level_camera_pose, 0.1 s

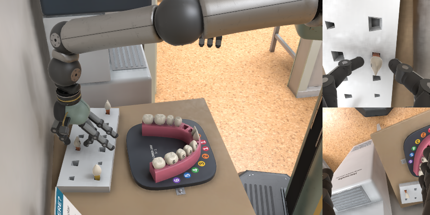R 153 520 1007, 0 100 0, -12 0 -99, 126, tips 0 -75 145, 23 74 147, 0 74 147, -23 74 147. L -221 732 753, -1 100 1, -100 -1 10, 36, tips 0 28 145, 23 -101 130, 0 -26 147, -23 -103 129. Camera 790, 1 63 78, 100 -2 0
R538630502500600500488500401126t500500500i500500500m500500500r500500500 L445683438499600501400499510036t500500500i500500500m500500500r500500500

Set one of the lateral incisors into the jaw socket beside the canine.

L445683438499600501400499510027t500495500i500498499m500505500
